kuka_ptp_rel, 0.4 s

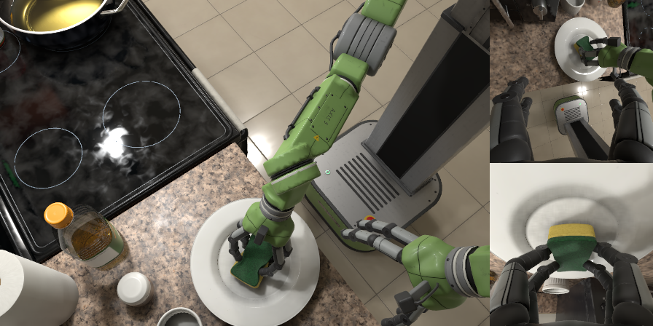R joints -24 31 21 47 156 85 65, 685 78 38, 41 19 -89, -42 91 0, 44, tips 18 -29 147, 18 31 147, -18 28 147, -18 -28 147. L joints 16 0 77 50 143 152 -164, 572 235 229, 27 -35 -90, -18 -93 31, 126, tips 18 74 147, 18 -74 147, -18 -74 147, -18 74 147. Torso joints 802. Camera 798 197 877, -24 -33 -91, -81 58 0

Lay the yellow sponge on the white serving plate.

R: PTP_REL {A1 0.07, A2 -0.05, A3 -0.12, A4 -0.04, A5 0.13, A6 -0.25, A7 0.02}
R: GRIP(28.6)
L: PTP_REL {A1 0.00, A2 0.07, A3 -0.06, A4 -0.04, A5 0.02, A6 -0.03, A7 0.02}
